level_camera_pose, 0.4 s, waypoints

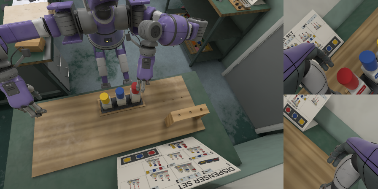R -365 527 191, 1 100 0, 43 0 -90, 50, tips 15 14 125, 24 79 126, 6 80 126, -10 40 66. L 34 542 319, 0 100 0, 6 0 100, 60, tips 15 -9 124, 24 -84 125, 6 -84 125, -10 -40 65. Base. Camera 766, 6 90 42, 100 -7 0
R409632298501600500543500410050t500500500i500500500m500500500r500500500 L509636330500600500506500600060t500500500i500500500m500500500r500500500 B500500500

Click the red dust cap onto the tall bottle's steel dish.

L527628335500600500501500600060i500501500
